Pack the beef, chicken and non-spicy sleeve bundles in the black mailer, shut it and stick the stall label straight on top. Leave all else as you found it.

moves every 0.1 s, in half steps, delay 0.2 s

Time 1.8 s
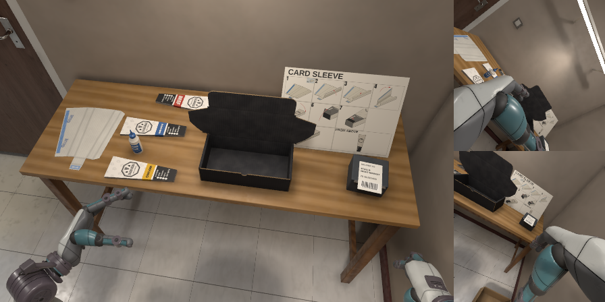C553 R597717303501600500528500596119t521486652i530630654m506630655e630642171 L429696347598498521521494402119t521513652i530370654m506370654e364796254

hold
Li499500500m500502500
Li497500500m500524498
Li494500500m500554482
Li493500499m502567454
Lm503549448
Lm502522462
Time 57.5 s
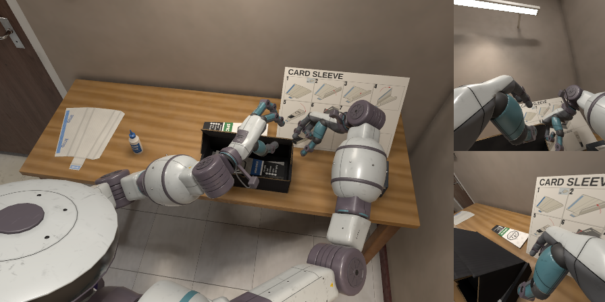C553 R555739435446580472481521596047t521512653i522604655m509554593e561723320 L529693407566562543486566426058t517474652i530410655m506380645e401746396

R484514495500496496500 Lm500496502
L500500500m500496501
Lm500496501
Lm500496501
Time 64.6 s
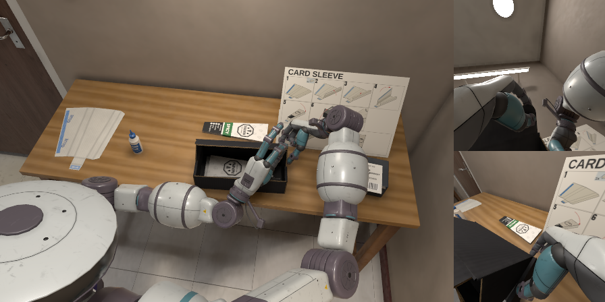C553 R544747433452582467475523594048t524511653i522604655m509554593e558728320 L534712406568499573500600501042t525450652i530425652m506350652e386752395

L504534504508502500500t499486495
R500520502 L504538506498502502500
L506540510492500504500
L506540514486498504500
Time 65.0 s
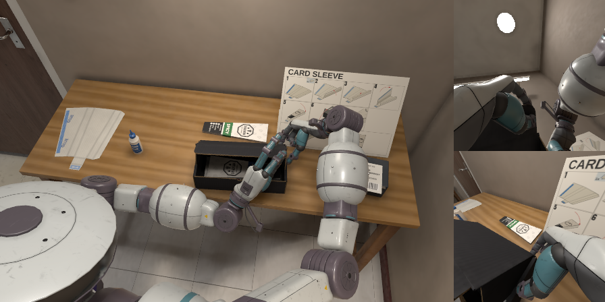C553 R544747433452582467475523594047t524512653i521604655m509554593e558728320 L534717404569490572502599511042t525451651i530426652m506350652e385751395

L505540520482498505500
L507540524478500505500
Ri500497500 L507538530480498505500
Ri500496500 L505532528484498505500
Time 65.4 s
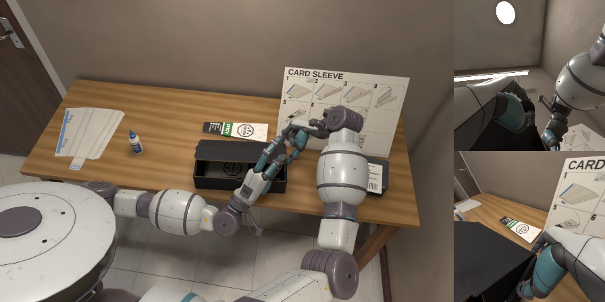C553 R544747433452582468475522594048t524512654i521607654m509554593e558729320 L534722404569499572501600501035t527443648i530424652m506350652e384754392

Rt494508499
Ri500495500
Ri501494501
Rt495507500i501493501
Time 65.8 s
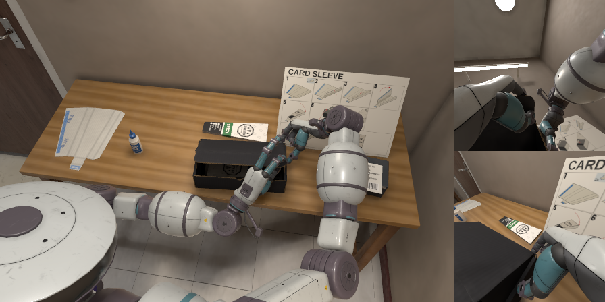C553 R544747433452582468475522594048t523513653i521607654m509554593e558728320 L534725405569506572499600492035t527443648i530424652m506350652e384757390

Lt498516504i500507500m500498499
Ri501492500 Lt498517502
Rt498507500i501496500m500500499 Lt497524504i500507500
Rt498511500i501494500m500500496 L504506508t497525502i500507499
Lt496525502i499507500
Rt498510500i500496500m500500496 Lt496525500i499507500
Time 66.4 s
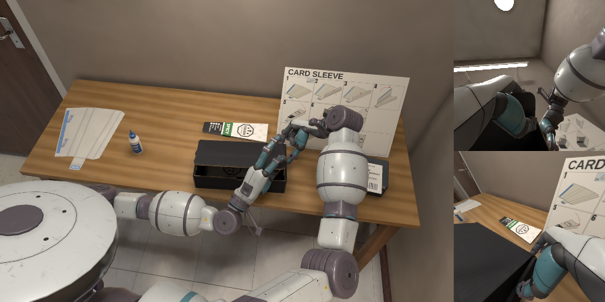C553 R544747434452582468475523594047t524512653i522603655m509554593e558728320 L534726407569506572499600492050t525459651i530429653m506349651e384757390

Rt498508500i500497500m500500496 Lt497521498i499507499
Rt497506500i500499500m500500496 Lt497516498i499507499
Rt497505500m500500497 Lt498512499i499507499
Ri499500500m500500499 Li500507499
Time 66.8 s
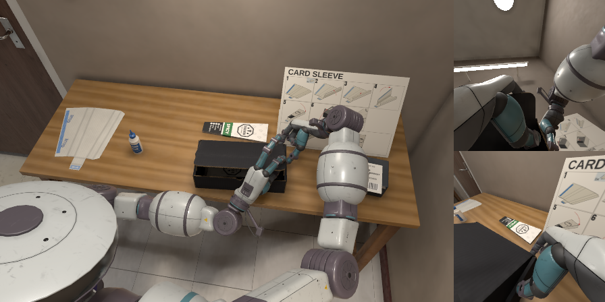C553 R544747433452582468475523594046t524512654i522603655m509554588e558728320 L534726406568507573499600492079t520490653i530433654m506348651e384757390

Rt497504500m500500502 Li501503500
Rm500500503 Li502500500
Ri500501500m500500503 Li502497500
Ri501500500 Lt501488501i501493501m500512503
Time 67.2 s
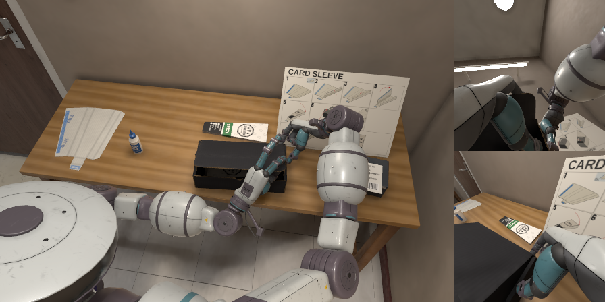C553 R544747433452582468475522594046t524512654i521604655m509554585e558728320 L534726406568507573499600492089t518501652i529435654m506348651e384757390

Lt502477502i498493500m500516505
Ri500497500 Lt502478502i497493500m499516505
Rt497507500m500500498 Lt502483500i497493500m499516503
Ri500497500m500500497 Li498493500m499517503
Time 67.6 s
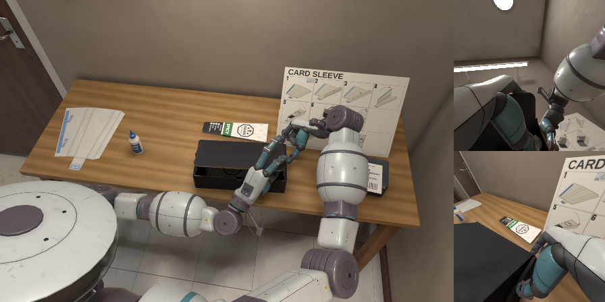C553 R544747433452582468475523594047t525512654i522604655m509554588e558728320 L534727407568507573499600492078t519491653i531428655m506358653e384757390

Rt497506500i500498500 Li500493500m500517502
Rt497505500i500499500m500500499 Li501493500m500516501
Ri501500500m500500501 Li502492500m501516500
Rt497504500m500500502 Li502493500m501516499
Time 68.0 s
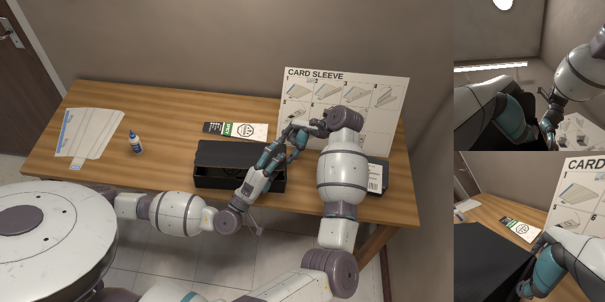C553 R544747433452582468475523594046t525512654i521603655m509554586e558728320 L534727407568507573498600492055t521475653i528420655m505379658e384757390

Rm500500503 Lm501516498
Li500497500m500515497
Rm500500502 Lm500511498
hold
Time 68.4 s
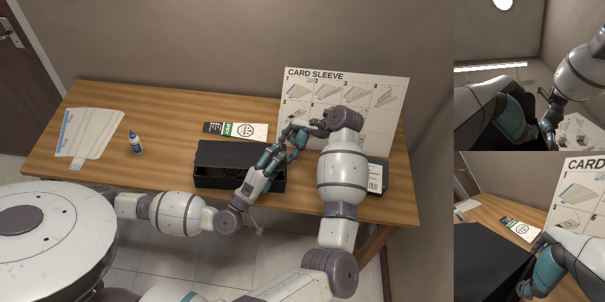C553 R544747433452582468475523594047t525512654i522604655m509554587e558728320 L534727407568507573498600492048t521474653i530411655m506399657e384757390

L502504506496502498500e500494506
L498498504492498500500
L494488502486494502500
Rt496502500i499500500 L492480498478492501500
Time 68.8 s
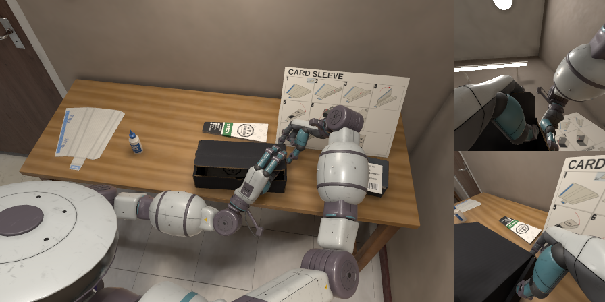C553 R544747433452582468475523594047t525512654i522604655m509554589e558728320 L534727407568508573498600491044t521474653i530410655m506410655e384756390

R498518498504502500500t496500500m500500504 L492472496472492501500
Rt495500500 L494470498468496503500
Rt494501500 L498468504468498503500e520504491
R496514498 L500468506468500503500e524498497
